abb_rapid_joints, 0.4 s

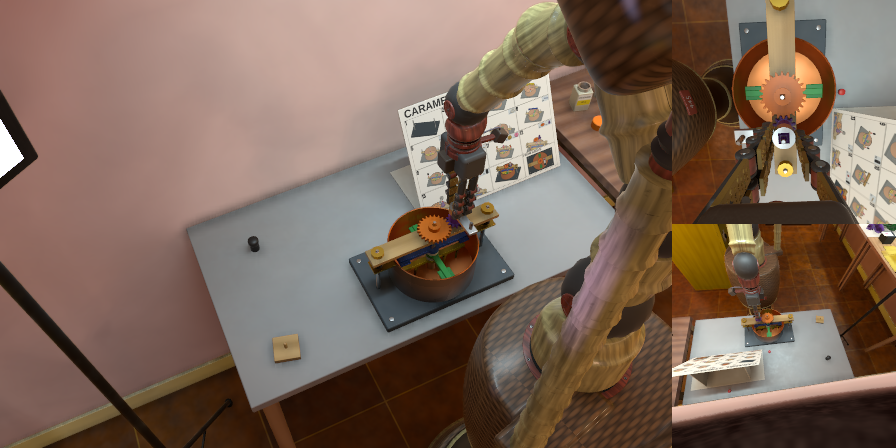R joints 12 -5 38 113 0 34 -90, 422 -82 1027, -2 0 -100, 98 -21 -2, 29. Torso joints 309. Camera -149 565 2067, 52 -31 -79, -59 -81 -7
MoveAbsJ [11.9,-4.6,37.9,113.3,-0.4,34.4,-89.7], vmax, fine, tool0;
g_MoveTo 29.2;
Set_torso [309.2];

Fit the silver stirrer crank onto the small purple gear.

MoveAbsJ [11.9,-4.5,37.9,113.2,-0.4,34.4,-89.6], vmax, fine, tool0;
g_MoveTo 42.4;
